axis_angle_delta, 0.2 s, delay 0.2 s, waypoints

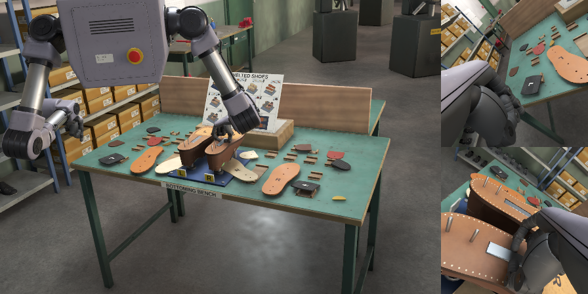R 380 -296 121, 1 7 -100, 63 77 7, 5, tips 15 31 108, 22 58 110, 5 45 65, -12 41 58, -27 39 53. L 306 289 220, 16 1 -99, -97 18 -16, 0, tips 21 -44 80, 20 -45 124, 5 -43 75, -11 -40 66, -27 -38 60. Base. Camera -1314 -259 837, 92 -2 -40, -5 -100 -7

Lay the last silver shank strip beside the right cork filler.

right position: 0.0 0.0 0.0; gripper: 0.7; thumb: 0.0 -0.1 0.0; index: 0.0 0.1 0.0; middle: 0.0 -0.1 0.1; ring: 0.0 0.0 0.1; little: 0.0 -0.1 0.0
left position: 0.0 0.0 0.0; thumb: 0.0 0.0 0.0; index: 0.0 -0.2 0.0; middle: 0.0 0.0 0.0; ring: 0.0 0.0 0.0; little: 0.0 0.0 0.0
base: 0.0 0.0 0.0
